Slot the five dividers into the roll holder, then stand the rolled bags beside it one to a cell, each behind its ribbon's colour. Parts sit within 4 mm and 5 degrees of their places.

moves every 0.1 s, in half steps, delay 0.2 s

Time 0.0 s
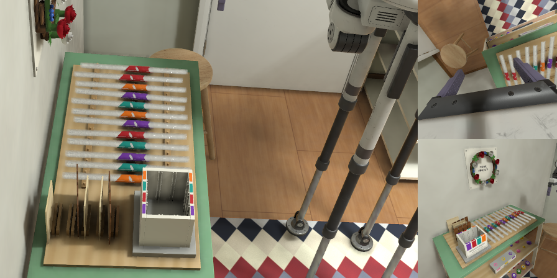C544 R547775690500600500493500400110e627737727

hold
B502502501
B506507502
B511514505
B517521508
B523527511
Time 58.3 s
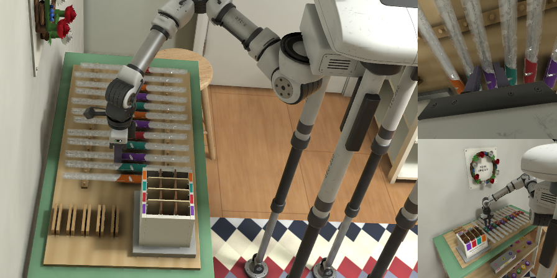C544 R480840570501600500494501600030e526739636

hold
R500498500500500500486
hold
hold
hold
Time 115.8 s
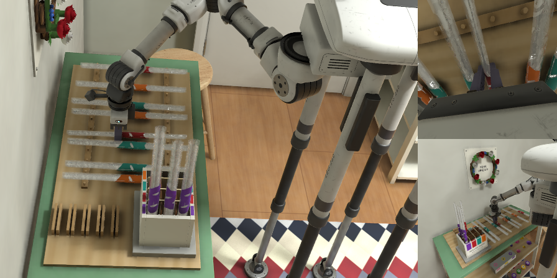C544 R477843593500600499492501600013e537744649

hold
hold
hold
hold
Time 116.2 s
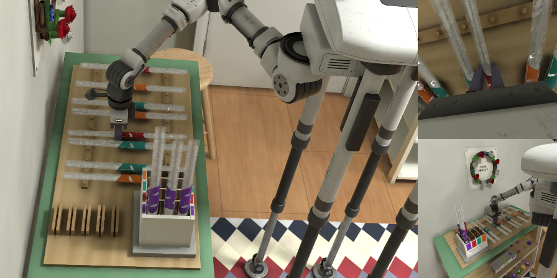C544 R478842593500600499492501600017e537743649

R500500500500500500510
hold
hold
R500502500
R500506500500500500486
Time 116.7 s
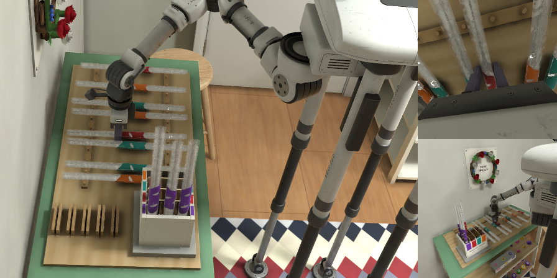C544 R478842593500600499492501600027e537743649

hold
hold
hold
hold
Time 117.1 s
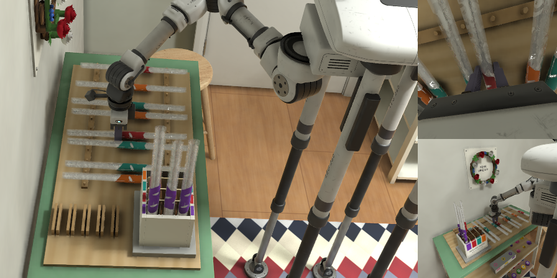C544 R478843593500600499492501600027e537744649

hold
hold
hold
R500500500500500500497
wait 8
R500490500
R500476500
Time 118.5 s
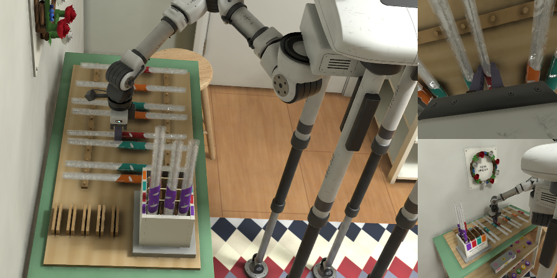C544 R478843593500600499492501600015e537744649

R502456496497498501500
R504442491496496505500
R509432482489490508500
R515430474485486513500
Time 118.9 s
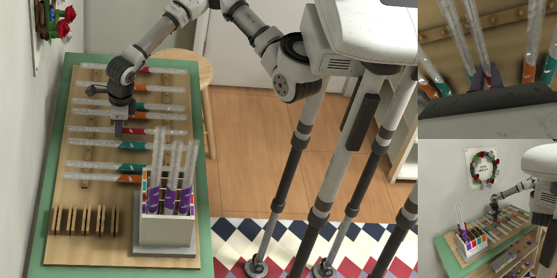C544 R478837593499600498491502600015e538741649

R521434466478482518500
R522436460476478522500
R524438456473476523500
R525440454474476521500
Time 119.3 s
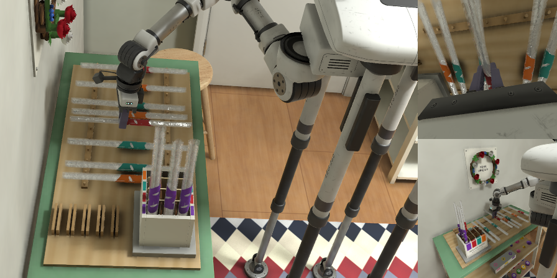C544 R481823587490599486480511597015e547736653

R527440455474476521500
R527438455473476523500
R527438455473476523500
R527438455473476523500
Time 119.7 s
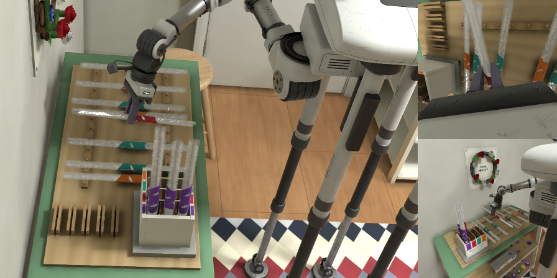C544 R485812579480593470464522591015e559737660

R527438455473476523500
R528436456473476523500
R528436456473476523500
R528436456474476521500
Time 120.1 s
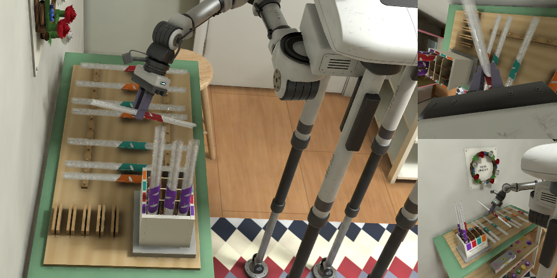C544 R492798569472580447444531577015e569744665

R529436454474476521500
R529436454473476523500
R530436457473476523500
R530434457473476523500
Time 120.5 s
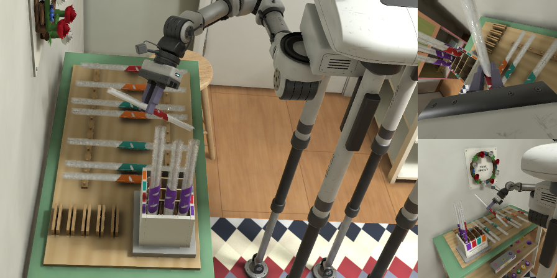C544 R498785560472565430427533560015e575756668

R532434458473476523500
R532434458473476523500
R532434458473476523500
R533436456474476521500
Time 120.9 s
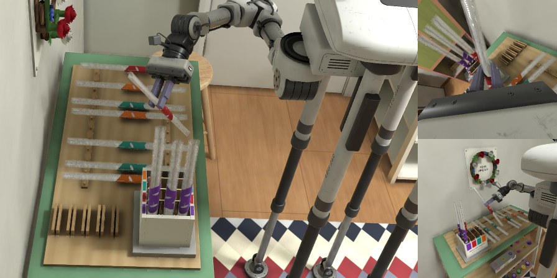C544 R504772552475547415414529541015e575769668

R532438453474476521500
R530442448473476523500
R526452435473476523500
R523466418473476523500
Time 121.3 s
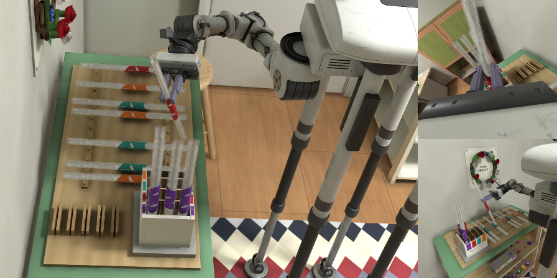C544 R509760544483530406406523524015e570781664

R518482400474476521500
R514492389477478520500
R510498393480482517500
R507500408484488514500
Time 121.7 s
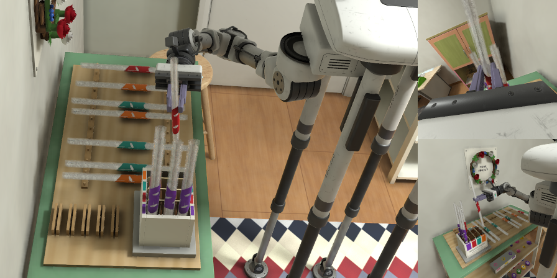C544 R515753526498509400400509503015e555792655

R506502434491492509500
R503502457
R501502480
hold
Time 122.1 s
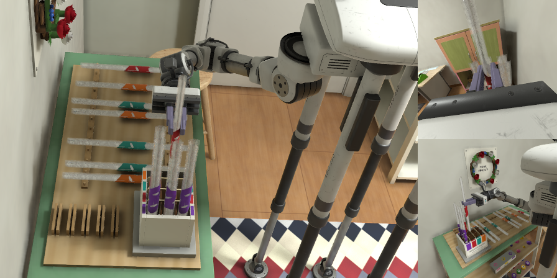C544 R516753509506500400400500494015e540796644

R500500500498500499500
hold
hold
R500508500
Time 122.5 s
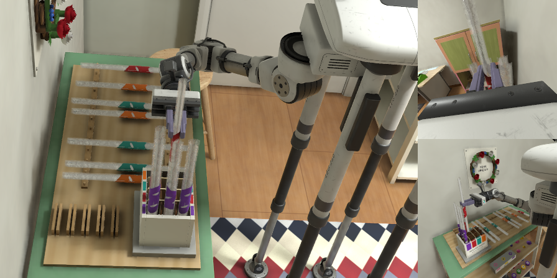C544 R516753508506499400400500494015e538795642

R500520500
R500544500
R500566500
R499586502
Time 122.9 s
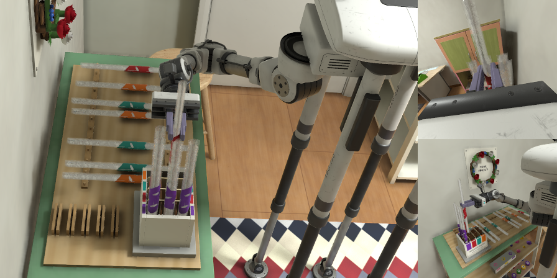C544 R516755508506499400400500494015e539797642

R500596500
R500598500
R500592500
R500578500502500501500
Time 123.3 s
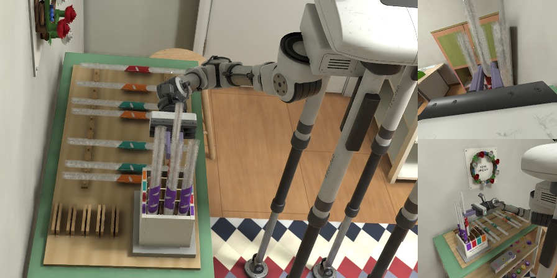C544 R516772508506499400400500494015e548810640

R500558500
R500534500
R500518500500500500511
hold
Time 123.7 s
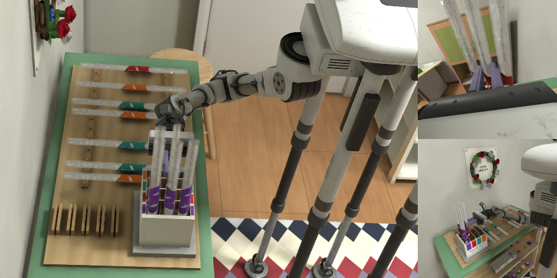C544 R516786508506499400400500494015e557820638

hold
hold
hold
hold
